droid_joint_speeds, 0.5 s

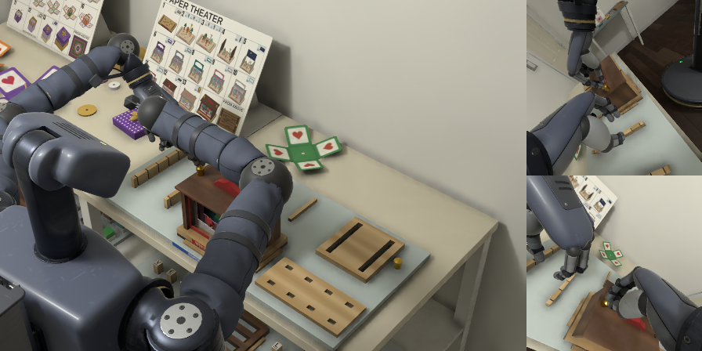R joints 99 -10 -92 73 59 -89 90, 563 156 1004, 6 -1 -100, 99 -12 6, 0, tips 15 44 123, 24 52 125, 6 52 125, -10 40 61, -21 40 55. L joints 85 47 -71 64 117 -94 -76, 581 290 992, 0 0 -100, 12 99 0, 27, tips 15 -26 125, 24 -68 126, 6 -68 126, -10 -41 66, -21 -39 60. Torso joints 643. Base. Camera -488 -757 2066, 64 45 -62, 57 -82 -1

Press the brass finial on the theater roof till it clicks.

[-0.04, 0.00, -0.03, 0.00, -0.03, 0.02, 0.02, 1.00, 0.000, 0.000, 0.000, 0.000, 0.000, 0.000, 0.000, 0.000, 0.000, -0.002, 0.002, 0.000, -0.001, 0.000, 0.000, 0.00, 0.00, 0.00, -0.01, 0.00, 0.00, -0.01, 0.71, 0.000, 0.000, 0.000, 0.000, 0.000, 0.000, 0.000, 0.000, 0.000, 0.000, 0.000, 0.000, 0.000, 0.000, 0.000, 0.000, 0.000, 0.000, 0.000]
